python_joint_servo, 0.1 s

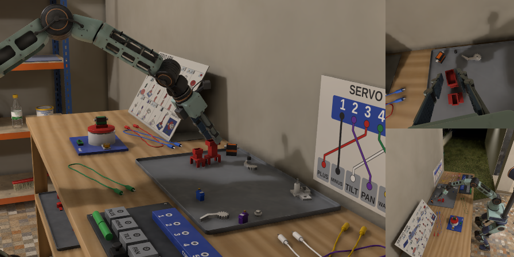R joints -1 50 -19 73 54 32 122, 798 -76 99, 60 12 -79, 19 -98 0, 42. Torso joints 287. Base. Camera 91 -1502 540, 39 88 -25, 91 -40 1
arm.servo_j([-0.017, 0.875, -0.339, 1.269, 0.943, 0.560, 2.125])
arm.gripper.move(0.042)
torso.move(0.287)
base.move(0.000, 0.000, 0.000)

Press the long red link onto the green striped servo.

arm.servo_j([-0.003, 0.889, -0.319, 1.272, 0.957, 0.545, 2.095])
